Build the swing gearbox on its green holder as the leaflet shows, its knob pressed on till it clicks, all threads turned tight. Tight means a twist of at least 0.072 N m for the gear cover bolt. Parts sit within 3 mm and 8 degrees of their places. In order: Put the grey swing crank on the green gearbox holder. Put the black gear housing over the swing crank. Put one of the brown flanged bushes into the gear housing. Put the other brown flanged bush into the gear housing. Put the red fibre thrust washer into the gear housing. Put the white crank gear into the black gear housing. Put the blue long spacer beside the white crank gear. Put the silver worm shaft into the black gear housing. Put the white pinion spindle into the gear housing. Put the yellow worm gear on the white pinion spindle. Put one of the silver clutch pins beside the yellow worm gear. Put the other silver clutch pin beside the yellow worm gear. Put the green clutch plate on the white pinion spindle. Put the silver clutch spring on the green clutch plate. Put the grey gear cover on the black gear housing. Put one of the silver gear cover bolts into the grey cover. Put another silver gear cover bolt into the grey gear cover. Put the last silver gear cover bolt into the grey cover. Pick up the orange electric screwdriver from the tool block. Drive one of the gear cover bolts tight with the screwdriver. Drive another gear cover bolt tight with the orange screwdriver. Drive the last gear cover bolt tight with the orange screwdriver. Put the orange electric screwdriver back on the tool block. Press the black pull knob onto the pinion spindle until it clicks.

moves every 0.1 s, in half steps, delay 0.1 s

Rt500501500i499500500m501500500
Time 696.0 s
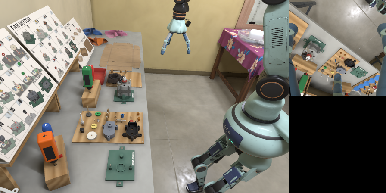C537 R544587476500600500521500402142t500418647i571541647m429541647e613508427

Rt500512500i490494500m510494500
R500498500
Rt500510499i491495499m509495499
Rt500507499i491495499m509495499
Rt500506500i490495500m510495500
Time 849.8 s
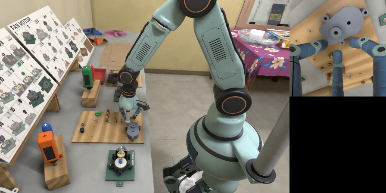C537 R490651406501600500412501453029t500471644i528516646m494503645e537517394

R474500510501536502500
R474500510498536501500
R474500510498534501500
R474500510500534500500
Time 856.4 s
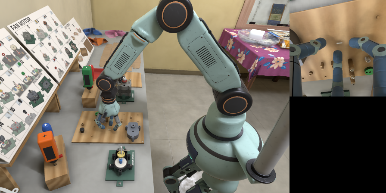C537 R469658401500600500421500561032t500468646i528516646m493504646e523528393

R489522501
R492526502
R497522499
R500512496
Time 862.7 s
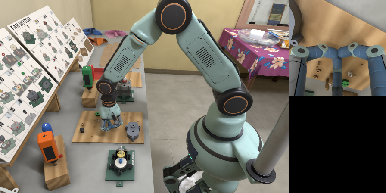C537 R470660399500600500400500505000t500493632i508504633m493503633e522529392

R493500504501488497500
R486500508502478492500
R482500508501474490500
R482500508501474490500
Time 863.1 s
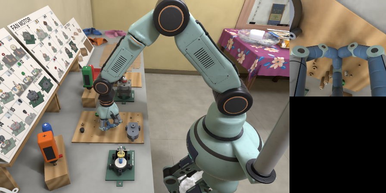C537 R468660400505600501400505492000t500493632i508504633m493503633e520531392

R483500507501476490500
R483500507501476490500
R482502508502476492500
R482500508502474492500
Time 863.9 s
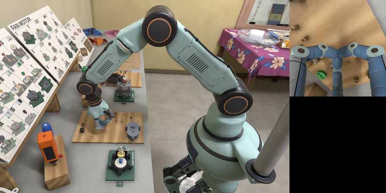C537 R461660404517598508411519458000t500493632i508504633m493503633e513538392

R483500507505474493500
R483502507505476493500
R482500508505476493500
R482500508507474492500
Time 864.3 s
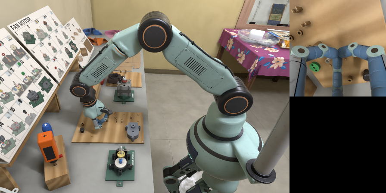C537 R457660406521596516424527441000t500493632i508504633m493503633e509544391

R482500505508474493500
R482502505508476493500
R483500507508476493500
R482500508506474494500
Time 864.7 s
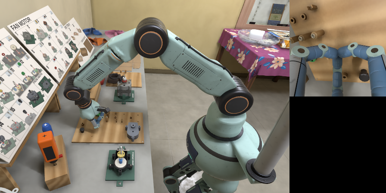C537 R453660407522594525436533431000t500493632i508504633m493503633e507547389

R483500507507474496500
R483500507509476495500
R482500505509476495500
R482502505509474495500
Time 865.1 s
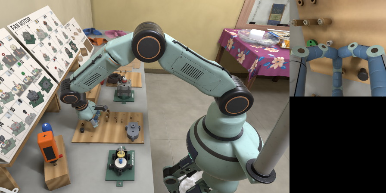C537 R449660409520591535454540421000t500493632i508504633m493503633e505551387

R483500507509474495500
R483500507510474497500
R483500507510474497500
R483500507510474497500
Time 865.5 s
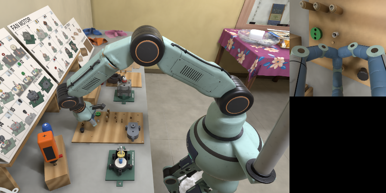C537 R445660411516589544470546417000t500493632i508504633m493503633e505552385

R483500507511476499500
R483500507509476500500
R482500505508474498500
R482500505511474499500
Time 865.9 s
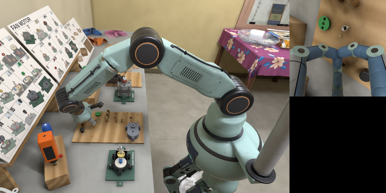C537 R441659413507585553489553416000t500493632i508504633m493503633e504553383

R485502506511474499500
R485500506509476500500
R483500507510476501500
R483500507510474501500
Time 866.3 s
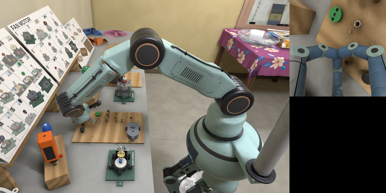C537 R437659414498581559503559419000t500493632i508504633m493503633e504553382

R485500506510474501500
R485500506508476502500
R487500505508478502500
R489500504508482502500
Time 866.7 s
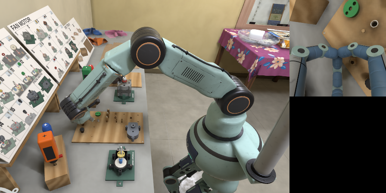C537 R433659416485576563518565426000t500493632i508504633m493503633e505552381

R490500503505486502500
R494500501503490501500
R497500502
hold
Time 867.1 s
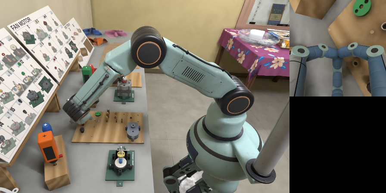C537 R431659417479574564523567430000t500493632i508504633m493503633e505551381

R500500500
hold
R501500497
R503502489
R507502480
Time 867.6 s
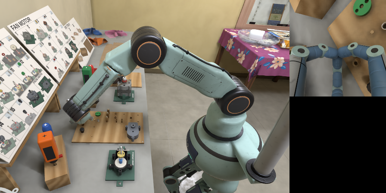C537 R432659416479574564523567430000t500493632i508504633m493503633e505551381

R507506475
R506508478
R504510486
R502510495
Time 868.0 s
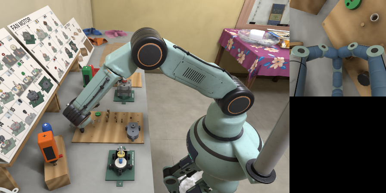C537 R433661411479574564523567430000t500493632i508504633m493503633e505552378

R502508499
R502506499
R501506497
R500504496
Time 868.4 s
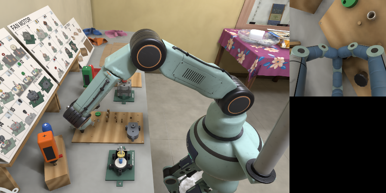C537 R433662411479574564523567430000t500493632i508504633m493503633e505553378

R501502497
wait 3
Rt500501499m504498497
Rt500498500i499500499m501500499
Rt500495501i503503500m497503500
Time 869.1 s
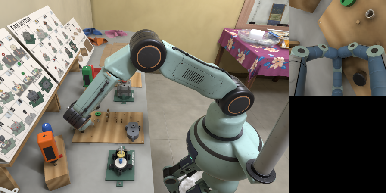C537 R433663410479574564523567430001t500492632i508504633m493503633e505553377

Rt500494501i504503500m495504500
Ri504503500
hold
Ri501501500
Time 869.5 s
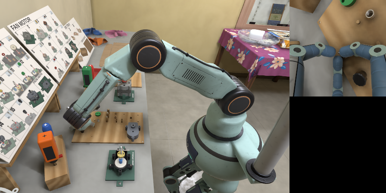C537 R433663410479574564523567430010t500487633i511506632m489507632e505553377

hold
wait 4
R500494500
R500488500497500499500
R500488500486500496500
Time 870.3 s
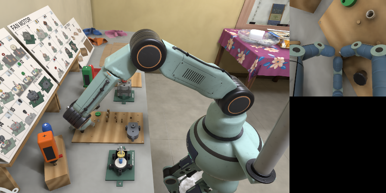C537 R433662410479574564523567430013t500486633i512507632m488507633e505553377

R501490502475500493500
R501488502472500491500
R500488500469500490500
R497488499469500490500
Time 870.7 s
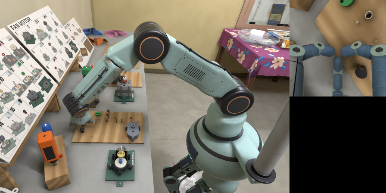C537 R434659410485587547527549417013t500486633i512507632m488507633e507547383

R498490501469500490500
R499490503469500490500
R499490503469500490500
R500490500469500490500
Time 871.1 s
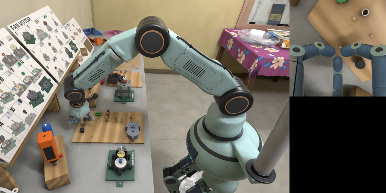C537 R434658410492596526530527409013t500486633i512507632m488507633e508546390

R500490500469502490500
R500492500473500492500
R500494500476500495500
R500496500484500495500
